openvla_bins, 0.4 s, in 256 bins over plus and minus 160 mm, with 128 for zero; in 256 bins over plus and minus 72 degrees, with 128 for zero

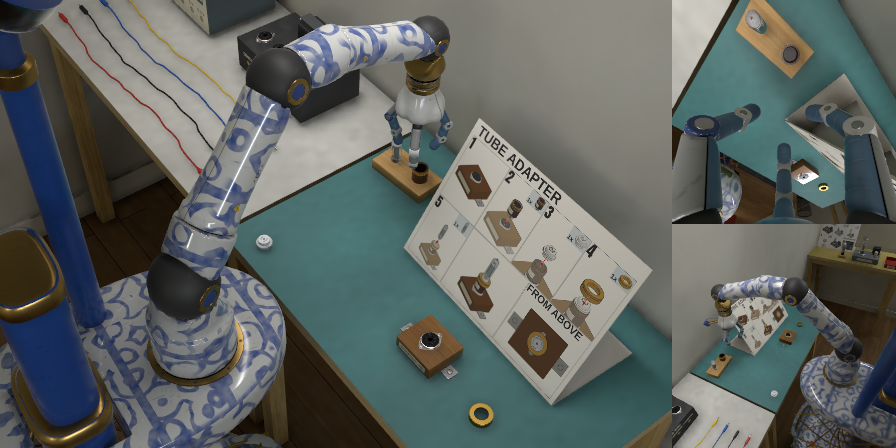R 149 -143 1794, -2 67 74, 77 48 -42, 58, tips 0 -39 147, 31 18 147, -31 18 147. Base. Camera 1423, 0 -66 -75

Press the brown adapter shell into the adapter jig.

142 124 187 127 184 191 97 128 128 128 128 128 128 128 128 128 128 128 128
